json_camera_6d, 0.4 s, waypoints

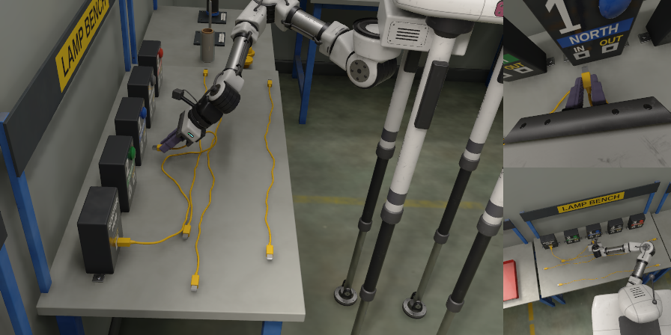R -237 -61 1468, -75 53 40, 0 -60 80, 15. Base. Camera 899, 6 -80 -60
{"arm": {"position": [-0.237, -0.061, 1.468], "rotation": [-0.664, -0.599, -0.448, -0.002, -0.598, 0.802], "gripper": 0.015}, "base": [0.000, 0.000, 0.000]}

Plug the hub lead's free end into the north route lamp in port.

{"arm": {"position": [-0.249, -0.058, 1.467], "rotation": [-0.664, -0.595, -0.453, -0.011, -0.598, 0.801], "gripper": 0.000}, "base": [0.000, 0.000, 0.000]}
